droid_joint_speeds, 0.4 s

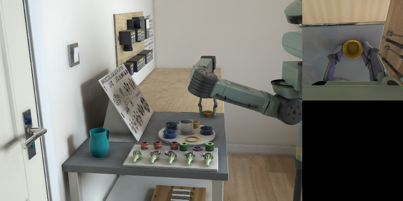R joints -14 108 79 115 69 91 -5, 515 -307 27, 0 0 -100, -99 14 0, 54. Torso joints 534. Base. Camera 647 1368 545, 9 -96 -26, -100 -8 -3

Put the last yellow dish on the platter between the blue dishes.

[-0.06, 0.13, -0.18, -0.12, -0.18, 0.14, -0.01, 0.60, 0.000, 0.000, 0.000, 0.000]
